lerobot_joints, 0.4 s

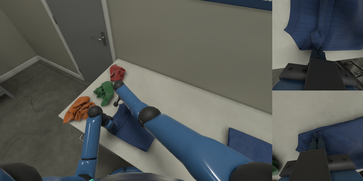R joints -32 48 30 -15 -85 66, 591 43 865, 4 -27 -96, -52 -83 21, 8. L joints 0 -4 108 18 -109 -26, 388 151 864, -9 -30 -95, -49 -81 30, 7. Torso joints 735. Base. Head 0 52. Camera 105 0 1654, 62 0 -79, 0 -100 0
{"right_j1.pos": -32.4, "right_j2.pos": 47.7, "right_j3.pos": 30.2, "right_j4.pos": -14.6, "right_j5.pos": -84.8, "right_j6.pos": 65.5, "right_grip.pos": 8, "left_j1.pos": 0.3, "left_j2.pos": -4.0, "left_j3.pos": 108.0, "left_j4.pos": 18.4, "left_j5.pos": -108.7, "left_j6.pos": -25.6, "left_grip.pos": 8, "t1.pos": 735.4, "forward.pos": 0.0, "left.pos": 0.0, "turn_left.pos": 0.0, "pan.pos": -0.1, "tilt.pos": 52.0}

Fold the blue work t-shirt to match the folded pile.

{"right_j1.pos": -32.7, "right_j2.pos": 50.1, "right_j3.pos": 24.8, "right_j4.pos": -15.0, "right_j5.pos": -82.3, "right_j6.pos": 66.6, "right_grip.pos": 25, "left_j1.pos": 0.9, "left_j2.pos": -3.7, "left_j3.pos": 107.5, "left_j4.pos": 18.3, "left_j5.pos": -108.6, "left_j6.pos": -26.3, "left_grip.pos": 27, "t1.pos": 735.4, "forward.pos": 0.0, "left.pos": -0.1, "turn_left.pos": 0.0, "pan.pos": -0.1, "tilt.pos": 52.0}
